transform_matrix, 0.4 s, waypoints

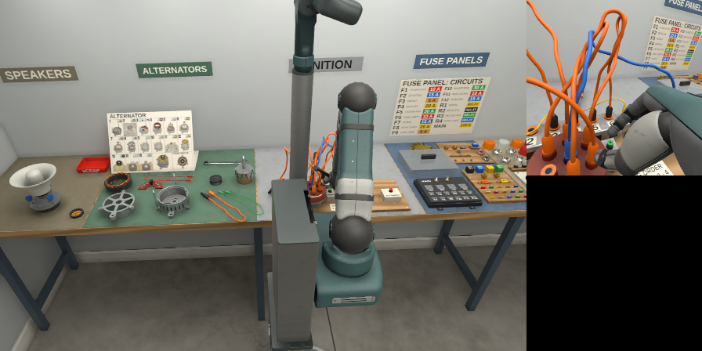R 102 501 1016, -35 47 -81, 67 73 13, 12, tips 16 28 124, 15 67 126, 6 43 74. Base. Camera -185 -669 1895, 2 81 -58, 100 -4 -2
matrix: -0.650 0.673 -0.352 0.102 0.503 0.729 0.465 0.501 0.570 0.125 -0.812 1.016; gripper: 0.012; thumb: 0.016 0.028 0.124; index: 0.015 0.067 0.126; middle: 0.006 0.043 0.074
base: 0.000 0.000 0.000

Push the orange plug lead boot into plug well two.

matrix: -0.864 0.491 -0.108 0.172 0.469 0.864 0.181 0.438 0.183 0.106 -0.977 1.063; thumb: 0.016 0.028 0.125; middle: 0.006 0.044 0.074
